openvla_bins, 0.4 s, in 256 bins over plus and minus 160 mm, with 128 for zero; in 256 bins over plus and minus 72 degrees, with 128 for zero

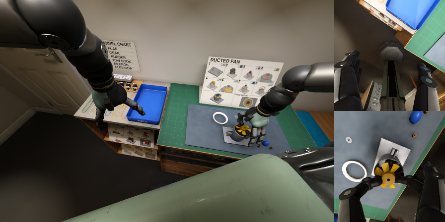R 389 91 585, 0 61 79, 26 77 -59, 25, tips 0 -24 128, 23 79 145, 0 19 131, -23 78 145. L -165 21 425, 0 61 79, 96 -22 17, 126, tips 0 76 145, 23 -74 147, 0 -74 147, -23 -74 147. Base. Camera 1470, 0 -61 -79

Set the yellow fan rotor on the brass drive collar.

128 130 130 131 128 128 19 128 128 128 128 128 128 128 128 128 128 128 128 128 128 128 128 128 128 255 128 128 128 128 128 128 128 128 128 128 128 128 128 128 128
